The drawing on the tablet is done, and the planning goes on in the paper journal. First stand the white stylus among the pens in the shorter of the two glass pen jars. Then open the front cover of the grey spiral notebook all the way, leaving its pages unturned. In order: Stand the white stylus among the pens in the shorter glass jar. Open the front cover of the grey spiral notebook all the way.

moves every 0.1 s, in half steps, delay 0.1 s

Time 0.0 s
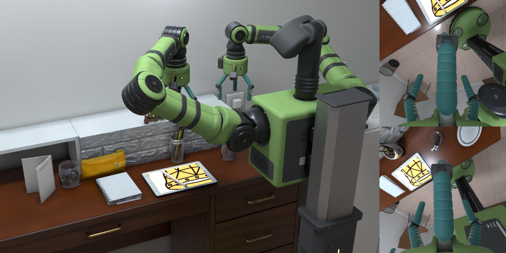C525 R539671679500600500591500542102e606627692 L490659621499600500591501541102e472619555

hold
R507500502 L490504495499500499500
R518500508 L475508490496498498500
R542500516 L449516482490496498500
R567500526 L422526470485492498495e483536491
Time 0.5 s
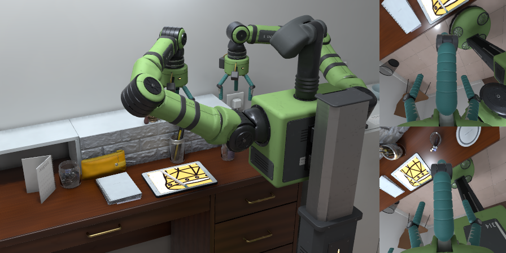C525 R540671679500600500591500542102e607627692 L488660620500600499591501542102e472620555

R589500536 L403538461480490496500e492528483
R604500541 L395550455476488495495e504508480
R612500544 L399562454476486495500e509496483
R615500544 L406574455476486497497e510488493
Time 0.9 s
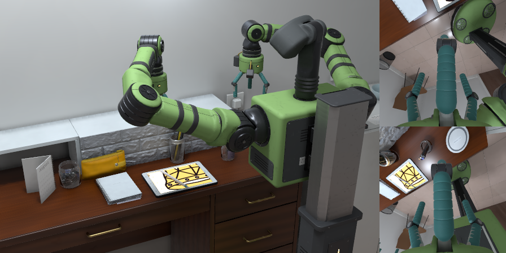C525 R555671685500600500591500542102e620629696 L472666614504599488588503547095e470625553

R614500546 L423588459477486499500
R612500544 L441600464477486499497e488516508
R610500544 L465612473482486498500e480530510
R604500541 L488620484486486499497
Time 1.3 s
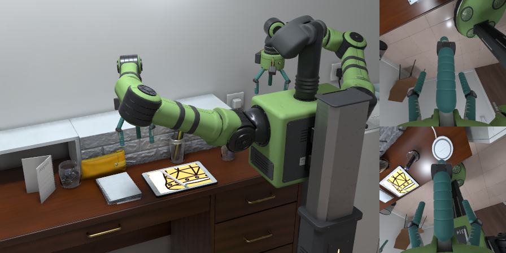C525 R574671693499600500591501542102e639632697 L460681607508597475584507553089e470626552

R587500534 L513620496490488501500
R565500525 L535618509493488504497
R539500516 L550612522498490504500
R518500508 L561606534501492504500e473546535
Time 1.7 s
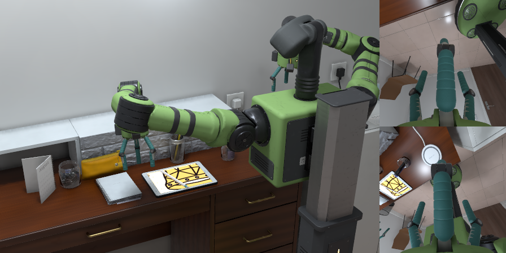C525 R588671698499600500591501542102e654636694 L462701607509595470580511559083e466632555

L567596547507492505497e475534544
L569586556510494505500e480510561
L574574568514494506500e486484580
L577564579517494507500
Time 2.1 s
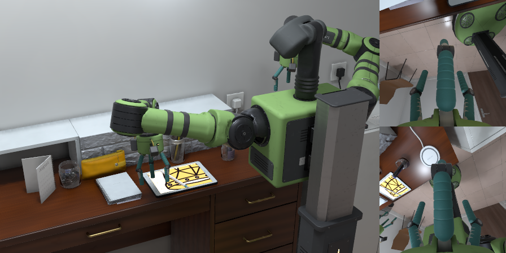C525 R590671699500600500591500542102e656637694 L473717614508596473577511562080e461638563

L576554593521496508495
L574542603525496507500
L568530611528498507500
L561516615528498507500
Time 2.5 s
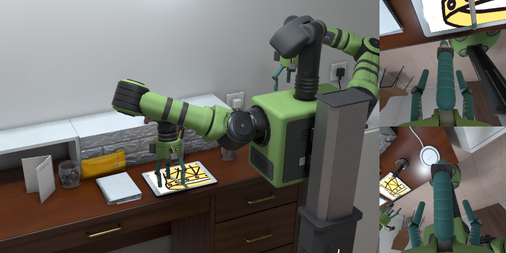C525 R590671699500600500591500542102e656637694 L485726629504599484575508565075e461632581

L548506604527500506497
L534500582520500504500
L520498555515500502500
L510496532
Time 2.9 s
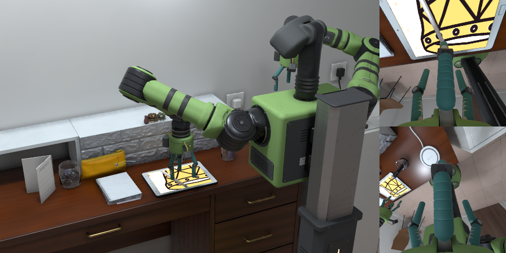C525 R590671699500600500591500542102e656637694 L494728645501600497575502566072e464629598

L503498516
hold
hold
L500498503
